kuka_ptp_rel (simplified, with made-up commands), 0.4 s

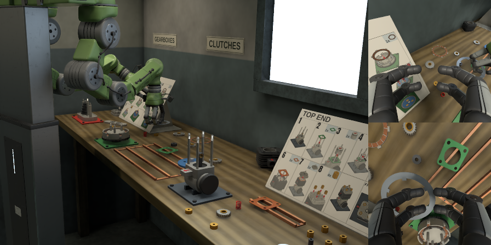R joints -14 -32 81 61 124 142 -66, 430 -115 101, 0 -2 -100, -91 -41 1, 15, tips 19 -16 131, 18 14 130, -18 15 130, -18 -15 131. L joints 5 -25 74 61 76 -98 63, 569 60 200, 43 -68 -59, -84 -54 1, 28, tips 19 22 131, 18 -22 131, -18 -23 130, -18 22 131. Torso joints 726. Base. Camera -826 -1441 548, 72 66 -23, 68 -74 1

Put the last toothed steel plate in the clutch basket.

R: PTP_REL {A1 -17.06, A2 0.70, A3 1.67, A4 -0.04, A5 -3.29, A6 4.48, A7 12.85}
R: GRIP(0.0)
L: PTP_REL {A1 0.00, A2 0.79, A3 -1.34, A4 1.37, A5 0.25, A6 -0.76, A7 0.94}
L: GRIP(28.3)
SET_torso({t1 -2.0})
